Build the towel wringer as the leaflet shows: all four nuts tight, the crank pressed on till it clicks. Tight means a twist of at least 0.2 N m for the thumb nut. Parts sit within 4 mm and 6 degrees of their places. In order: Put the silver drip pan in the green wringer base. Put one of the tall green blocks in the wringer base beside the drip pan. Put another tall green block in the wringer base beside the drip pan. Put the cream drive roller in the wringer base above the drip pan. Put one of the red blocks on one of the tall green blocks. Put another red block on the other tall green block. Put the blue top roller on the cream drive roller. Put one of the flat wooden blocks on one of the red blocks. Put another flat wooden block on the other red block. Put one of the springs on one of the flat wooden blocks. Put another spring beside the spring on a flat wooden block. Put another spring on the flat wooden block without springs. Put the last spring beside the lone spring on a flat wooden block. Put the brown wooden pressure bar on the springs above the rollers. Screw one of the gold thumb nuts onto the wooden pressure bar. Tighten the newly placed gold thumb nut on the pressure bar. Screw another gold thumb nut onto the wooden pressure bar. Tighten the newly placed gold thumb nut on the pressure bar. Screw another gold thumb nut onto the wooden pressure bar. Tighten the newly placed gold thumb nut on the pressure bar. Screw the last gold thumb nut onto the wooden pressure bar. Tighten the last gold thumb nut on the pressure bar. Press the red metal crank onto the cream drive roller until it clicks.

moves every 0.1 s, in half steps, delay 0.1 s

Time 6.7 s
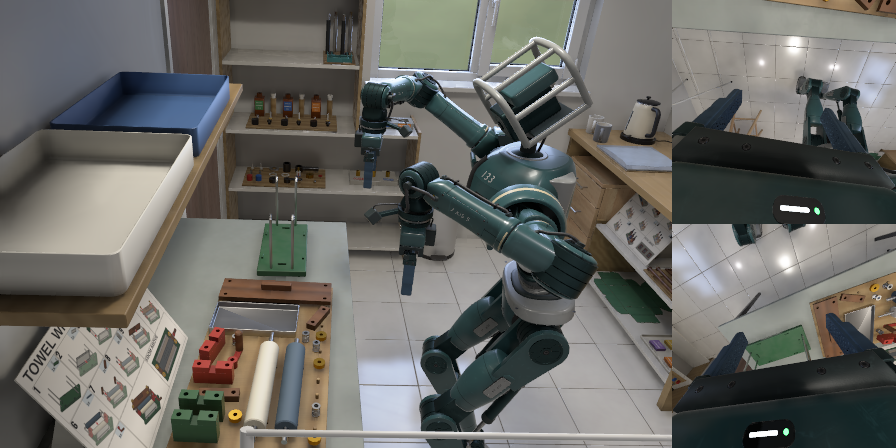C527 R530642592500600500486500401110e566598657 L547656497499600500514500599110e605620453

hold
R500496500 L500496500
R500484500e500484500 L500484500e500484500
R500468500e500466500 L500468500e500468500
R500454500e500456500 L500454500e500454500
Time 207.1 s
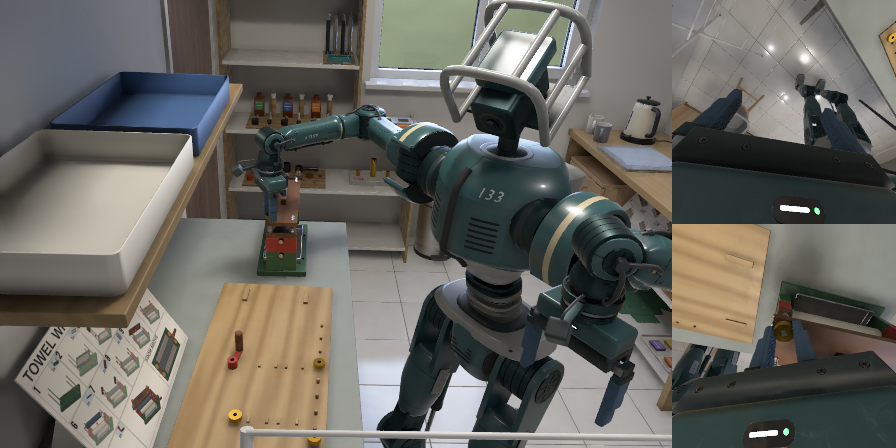C527 R465673590500600501461499592025e530615627 L584629390500600499447500585110e657594394

R500498500500560500500
R500498500500524500500
hold
hold
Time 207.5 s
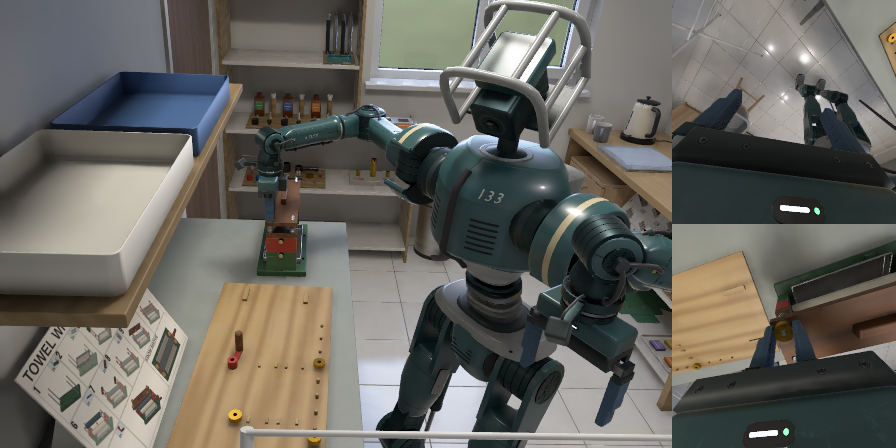C527 R466673590500600501505499600024e530616627 L584628390500600499447500585110e657594394

R500498500500540500500
R500498500500582500500e502502501
R500498500500602500500
R500498500500602500500
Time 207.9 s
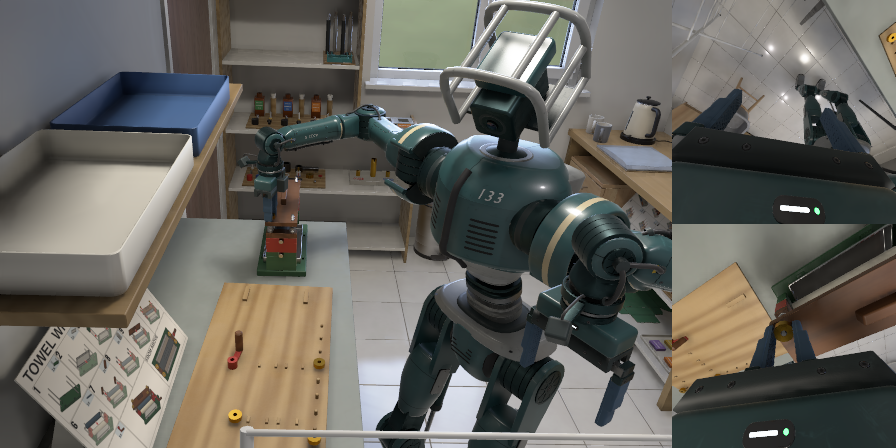C527 R466673590500600501533499594024e530616627 L584629390500600499447500585110e657594394

R500498500500602500500e502502501
R500498500500604500500
R500498500500604500500
R500498500500604500500e501504498
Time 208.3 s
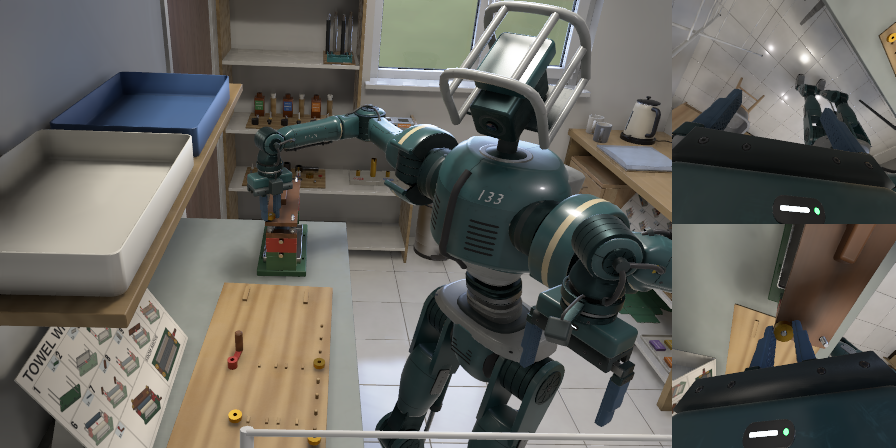C527 R465673590501600501589499546024e530616627 L584629390500600499447500585110e657594394

R500498500500604500500
R500498500499598502500
R500498500500564500500
hold
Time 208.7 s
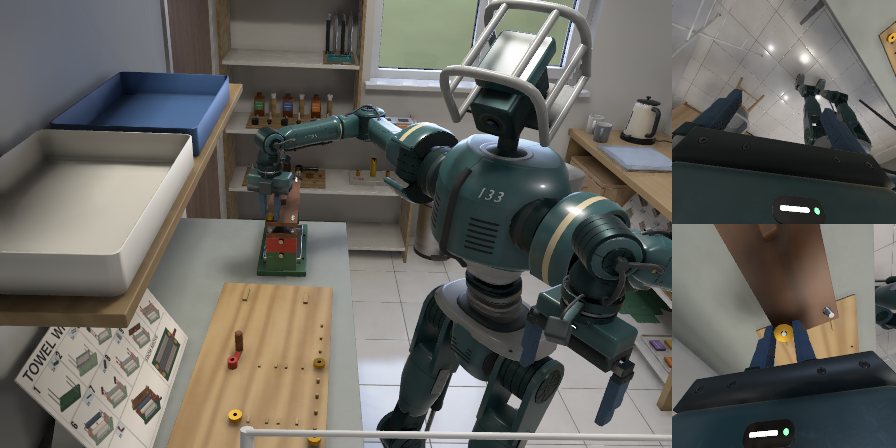C527 R465673590500600501597500476024e530616627 L584629390500600499447500585110e657594394

R502498501500508500500
hold
hold
R500498500500502500511
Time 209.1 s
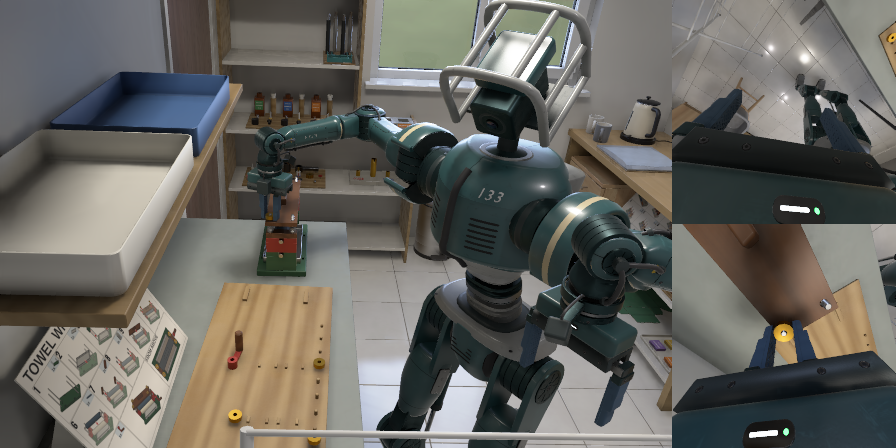C527 R465673590500600500594500465025e530616627 L584628390500600499447500585110e657594394

hold
hold
hold
R501494498
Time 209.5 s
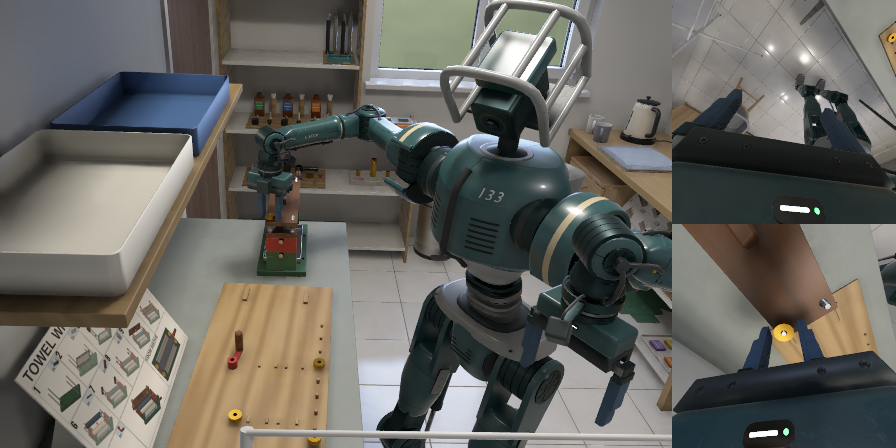C527 R465673590500600500594500465036e530616627 L584628390500600499447500585110e657594394

R502458495500496500500
R506424485500488500504e493508497
R517436462500466500500
R526470437500444500500
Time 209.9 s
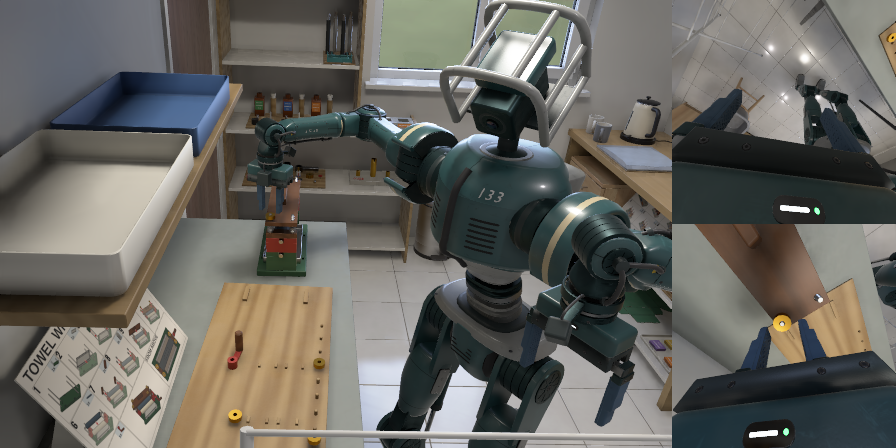C527 R466665589500600500595500468040e530616627 L584629390500600499447500585110e657594394

R530502423501432498500
R530520422500430500500
R530530423500432500500
R530534423500432500500
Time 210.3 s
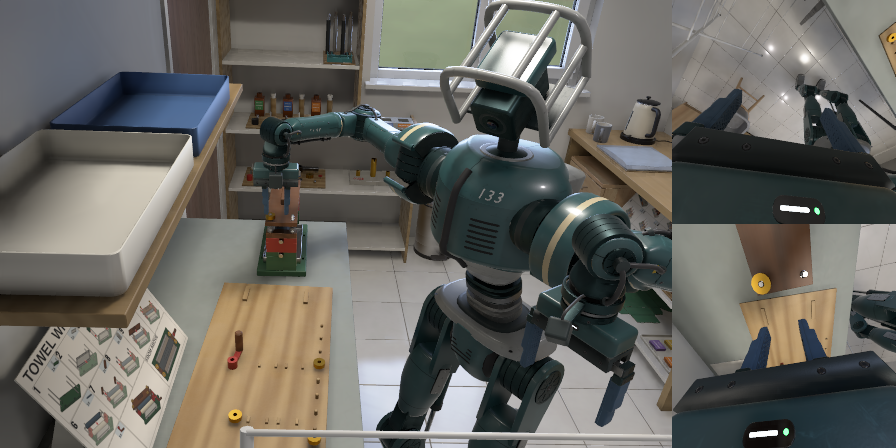C527 R472663574500600501599500513040e525615626 L584629390500600499447500585110e657594394

R530538423498432499500
R530540423498432499500
R530540423500432500500
R530540422500432500500
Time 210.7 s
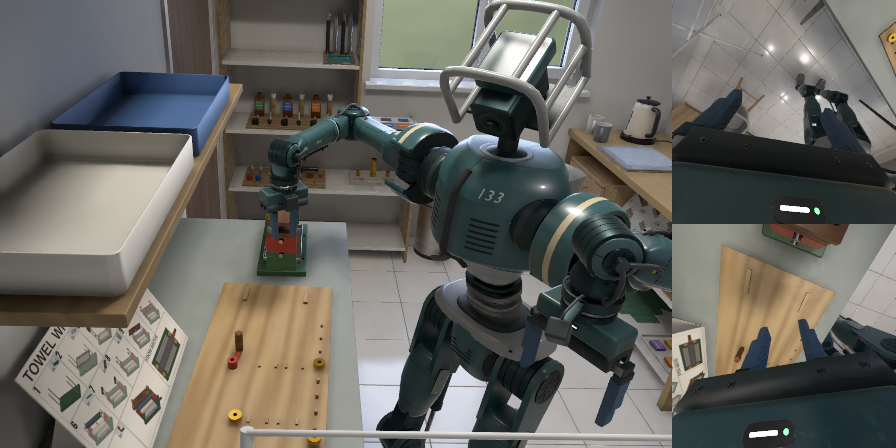C527 R478671558500600501580499559040e517614622 L584629390500600499447500585110e657594394

R530540423500432500500
R530542423498432499500
R530542423498432499500
R530542423500432500500e434506438
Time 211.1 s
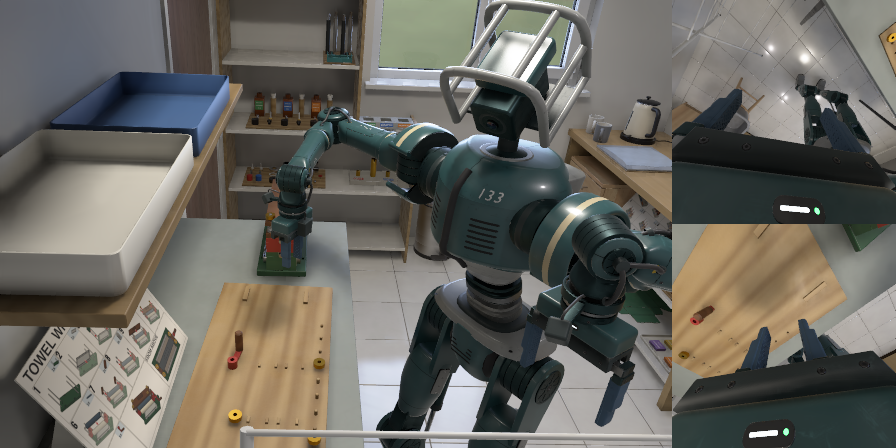C527 R485680541500600501541499591040e504614613 L584628390500600499447500585110e657594394

R530540423500432500500e435502430
R530540423500434500500e439508420
R531542424498434499500
R530542423498432499500
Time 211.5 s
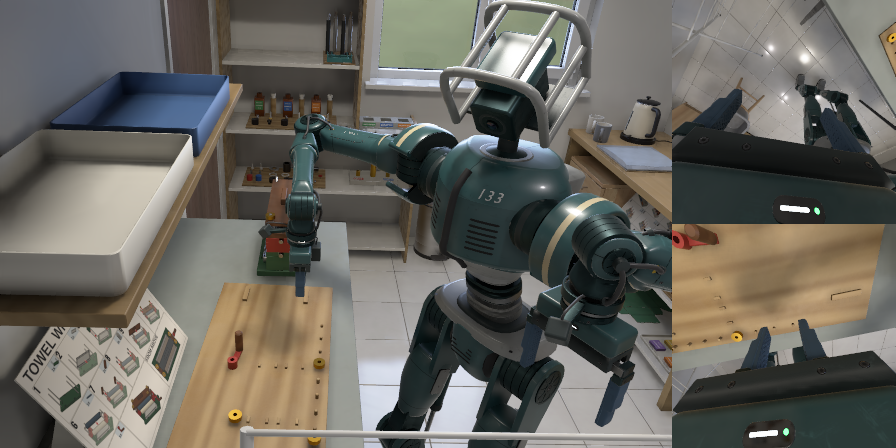C527 R491689525500600501492499600040e490616597 L584629390500600499447500585110e657594394

R530540423499432502500
R530542423499432502500
R530542423498432499500e472520406
R529540425498434499500e478516407
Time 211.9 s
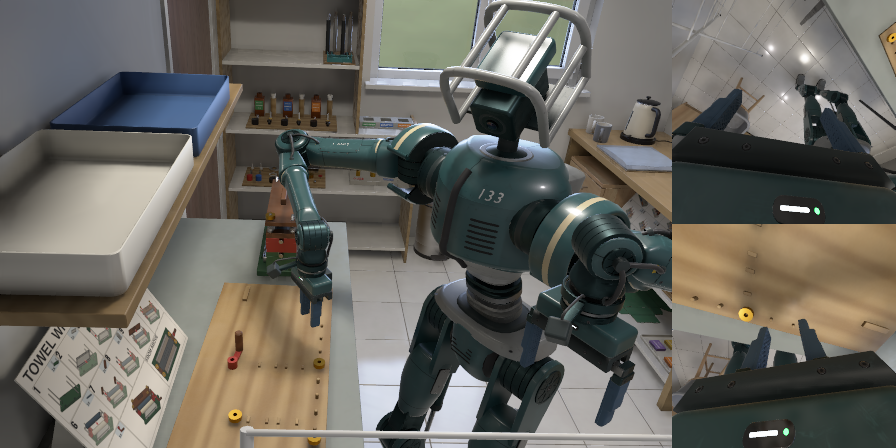C527 R497698509500600501445499583040e481621578 L584628390500600499447500585110e657594394

R524532436500444500500
R519526452500456500500
R510514472498476499500
R504506491
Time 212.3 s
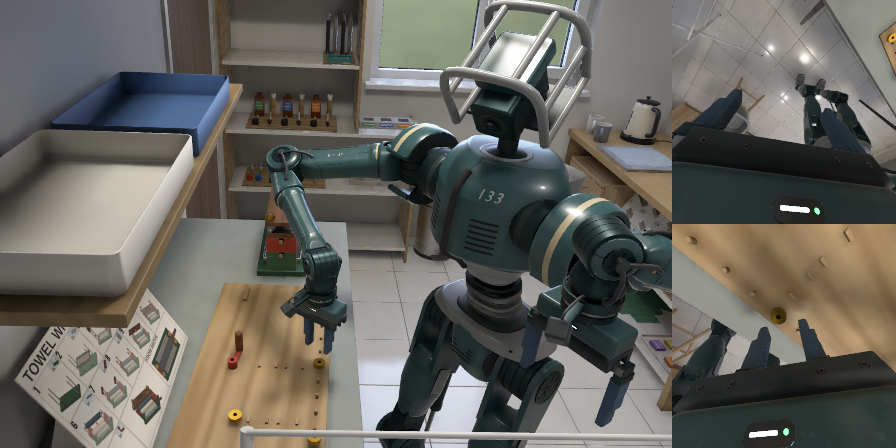C527 R503705495500600501416500554040e478624561 L584629390500600499447500585110e657594394

hold
hold
hold
hold
hold
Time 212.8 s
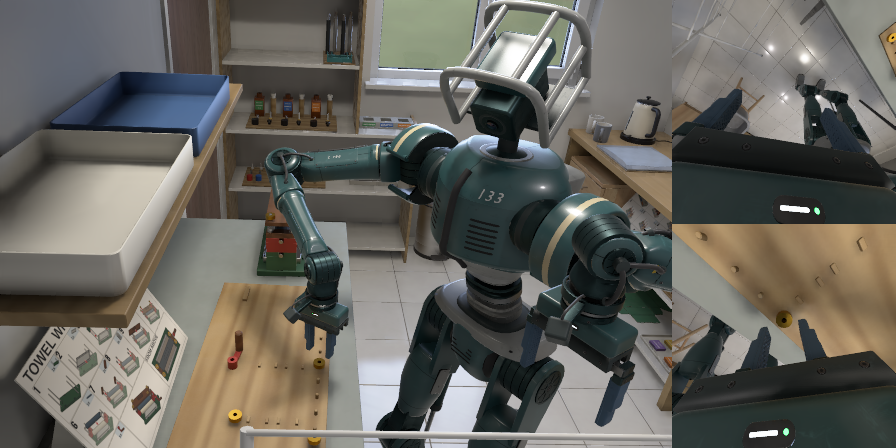C527 R503706494501600500414500551040e478625560 L584628390500600499447500585110e657594394

hold
R500502500
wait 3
R500518500
R500538500
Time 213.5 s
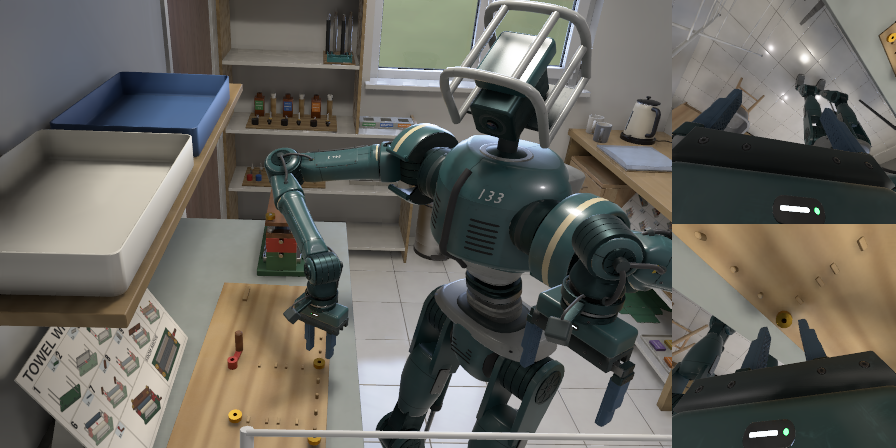C527 R503706494501600500414500551040e478625560 L584628390500600499447500585110e657594394

R502548501
R500544500
R500528500
hold
